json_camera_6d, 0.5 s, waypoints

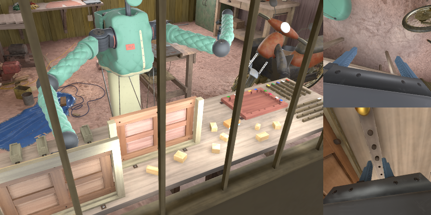R -403 321 1299, 1 84 54, -43 -48 76, 28. L 520 -559 2286, 0 84 54, 86 -28 43, 110. Base. Camera 1038, 0 -84 -54
{"right": {"position": [-0.403, 0.321, 1.299], "rotation": [-0.902, 0.238, -0.360, -0.431, -0.485, 0.761], "gripper": 0.028}, "left": {"position": [0.520, -0.559, 2.286], "rotation": [-0.508, -0.461, 0.728, 0.861, -0.275, 0.427], "gripper": 0.110}, "base": [0.000, 0.000, 0.000]}

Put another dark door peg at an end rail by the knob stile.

{"right": {"position": [-0.403, 0.347, 1.315], "rotation": [-0.902, 0.237, -0.361, -0.432, -0.484, 0.761], "gripper": 0.028}, "left": {"position": [0.520, -0.559, 2.286], "rotation": [-0.508, -0.461, 0.728, 0.861, -0.276, 0.427], "gripper": 0.110}, "base": [0.000, 0.000, 0.000]}
